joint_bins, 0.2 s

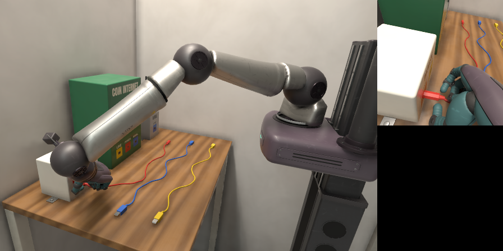R joints -34 82 17 45 120 -81 -7, 629 286 37, 45 -5 -89, -16 -99 -2, 12, tips 18 28 107, 18 66 108, 7 43 71, -10 40 65, -21 39 59. Torso joints 791. Camera 181 748 464, 27 -90 -34, -95 -31 6

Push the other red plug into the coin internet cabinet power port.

128 124 128 133 128 128 129 29 128 128 128 128 128 128 128 128 128 128 128 128 128 128 128 128
